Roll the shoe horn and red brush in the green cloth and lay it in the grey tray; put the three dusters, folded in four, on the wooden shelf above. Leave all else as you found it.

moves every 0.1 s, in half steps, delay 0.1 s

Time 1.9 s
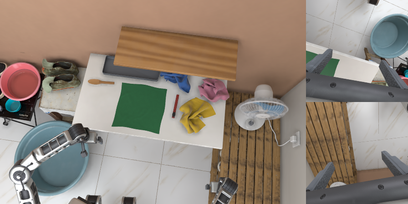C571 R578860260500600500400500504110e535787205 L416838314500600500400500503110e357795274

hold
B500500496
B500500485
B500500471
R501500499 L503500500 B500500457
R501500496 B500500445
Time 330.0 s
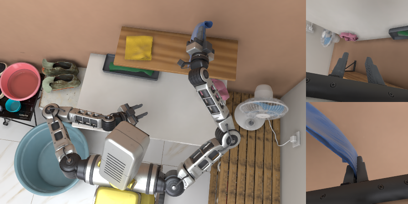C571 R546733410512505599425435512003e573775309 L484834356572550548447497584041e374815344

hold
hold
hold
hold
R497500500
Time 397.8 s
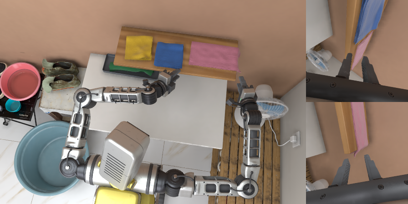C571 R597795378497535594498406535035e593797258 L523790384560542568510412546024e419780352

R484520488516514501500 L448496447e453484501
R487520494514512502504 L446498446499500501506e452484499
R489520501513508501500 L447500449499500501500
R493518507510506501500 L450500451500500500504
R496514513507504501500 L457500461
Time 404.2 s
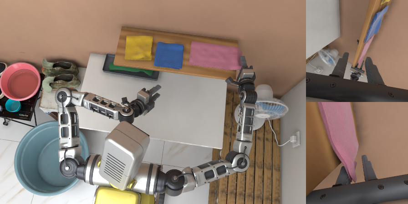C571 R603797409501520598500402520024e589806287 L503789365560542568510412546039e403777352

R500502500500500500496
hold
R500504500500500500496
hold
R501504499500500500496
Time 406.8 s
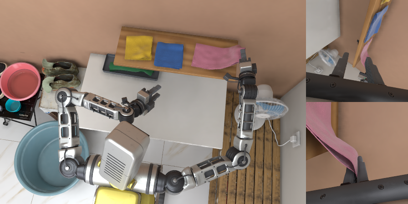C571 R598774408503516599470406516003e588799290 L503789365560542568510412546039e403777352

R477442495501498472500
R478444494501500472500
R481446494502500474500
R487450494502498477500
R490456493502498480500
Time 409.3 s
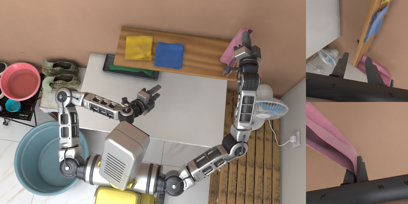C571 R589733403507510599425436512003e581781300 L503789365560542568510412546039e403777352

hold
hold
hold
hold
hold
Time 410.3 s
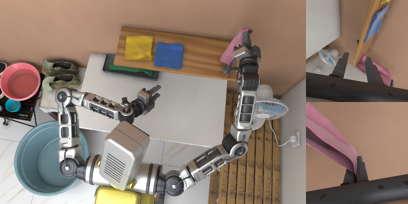C571 R589733403507510599425436512003e581781300 L503789365560542568510412546039e403777352

hold
hold
hold
hold
hold
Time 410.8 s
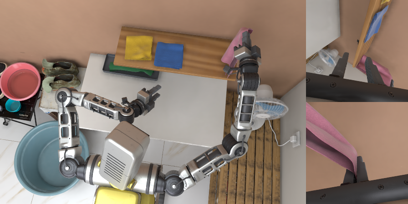C571 R589733403507510599425436512003e581781300 L503789365560542568510412546039e403777352

hold
hold
hold
hold
hold
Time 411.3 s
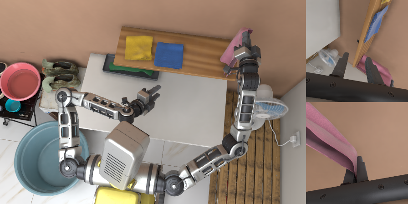C571 R589733403507510599425436512003e581781300 L503789365560542568510412546039e403777352

hold
hold
hold
hold
hold
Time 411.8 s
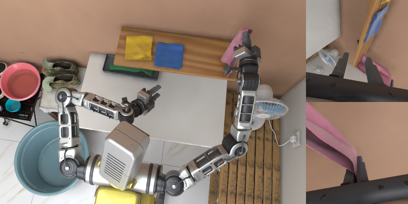C571 R589733403507510599425436512003e581781300 L503789365560542568510412546039e403777352

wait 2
R499500501501500499500
R496500502504500498500
R493500502504500498500
R490502502506498500500
R487504505506498500500
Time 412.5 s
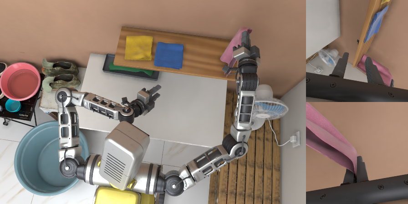C571 R588733403507508599424436511003e582782300 L503789365560542568510412546039e403777352

R483508506506500500500
R479510505504500498500
R475514507
R471520508503500500500
R465520509
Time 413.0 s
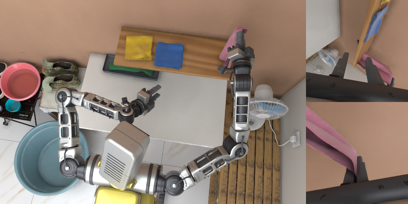C571 R583735405507504600424436508003e583784299 L503789365560542568510412546039e403777352

R465518509
R465516506e501500499
R465516506
R466516504
R466520507
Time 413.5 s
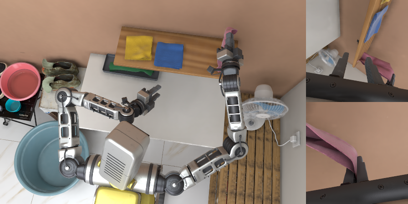C571 R574740407507503600424436507003e583786299 L503789365560542568510412546039e403777352

R466522507
R466522507497500500500
R468522506
R471524506
R473526506499500501500
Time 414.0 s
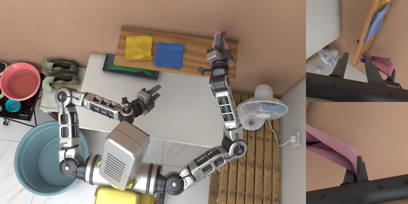C571 R565746409507504600424436508003e582788301 L503789365560542568510412546039e403777352

R475526504499498504500
R475528504497498506500
R475530504498500509500
R475532504498500509500
R478532504498498509500
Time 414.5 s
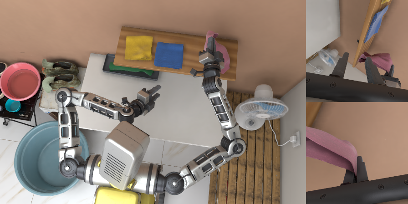C571 R558753410506506600427433509003e582791302 L503789365560542568510412546039e403777352

R479530502498498509500
R479532502496498507500
R479534502495498509500
R483534504495498509500
R487532502496500507500
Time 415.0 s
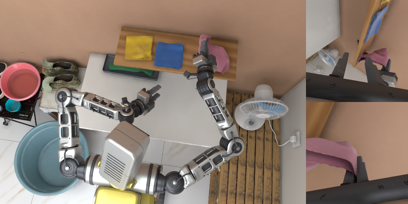C571 R552763411504510599433427510003e582795303 L503789365560542568510412546039e403777352

R486530501495500506500
R489526501495498506500
R492520500496498504500
R497514500497500503500
R497508500
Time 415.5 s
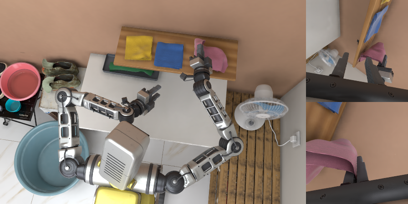C571 R549769411503514599436424512003e582797303 L503789365560542568510412546039e403777352

R497504500499500501500
hold
hold
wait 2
R500496500
R500494500501500499500
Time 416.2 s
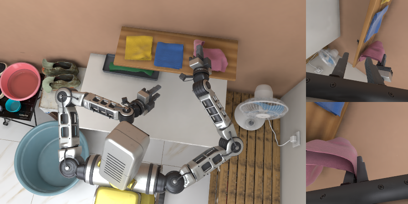C571 R549771411503515599437424513003e582797304 L503789365560542568510412546039e403777352

R501490499503500497500
R501484499503500497500
R503476497504500496500
R503472497504500496500
R504470496504502493500
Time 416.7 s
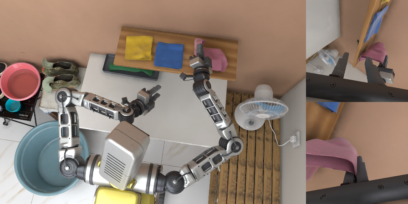C571 R549766410503512599434425511003e581796304 L503789365560542568510412546039e403777352

R505468494504502493500
R507468495504502493500
R510466495502500491500
R513468495502500491500
R514470494502500491500
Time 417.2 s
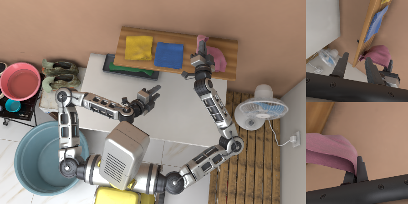C571 R551759409505510599430429510003e581793304 L503789365560542568510412546039e403777352

R514472494501502493500
R515474495501502493500
R511478497501500493500
R511484497500500494500
R508490497
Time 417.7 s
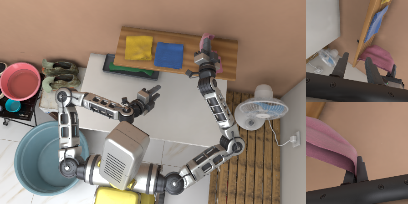C571 R554751408506508600425434510003e581790304 L503789365560542568510412546039e403777352

R504494498500500497500
hold
hold
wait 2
R497500500
R496500502
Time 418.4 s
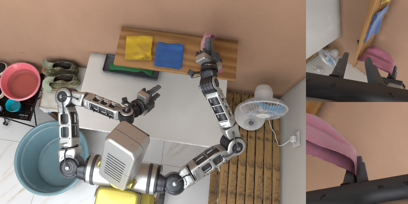C571 R555750408506508599424436510003e581789303 L503789365560542568510412546039e403777352

R492498503
R486498503
R479500505
R476500505
R475502507
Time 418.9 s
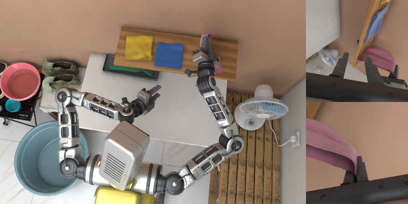C571 R552750409506508599424436510003e580788305 L503789365560542568510412546039e403777352

R473506508501500501500
R473512508500500503500
R476518505500500503500
R479522505499498504500
R482524505500498506500
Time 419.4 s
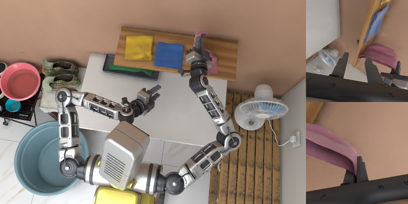C571 R545752410506508600425435510003e578789308 L503789365560542568510412546039e403777352

R483524504499500507500
R485526502498500509500
R487526502498498509500
R490526502498498509500
R493528502498500509500
